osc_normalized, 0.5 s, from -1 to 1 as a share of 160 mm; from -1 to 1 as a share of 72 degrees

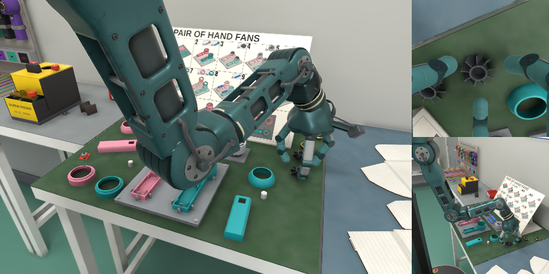R 497 -37 36, 0 0 -100, -89 45 0, 58, tips 0 -37 153, 32 19 152, -32 18 153. Base. Camera -22 -266 422, 59 62 -51, 72 -69 0

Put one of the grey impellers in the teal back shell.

[0.010, 0.000, -0.096, 0.000, 0.000, 0.000, 0.46, 0.000, 0.048, 0.000, -0.036, -0.015, 0.000, 0.045, -0.026, 0.000, 0.000, 0.000, 0.000]
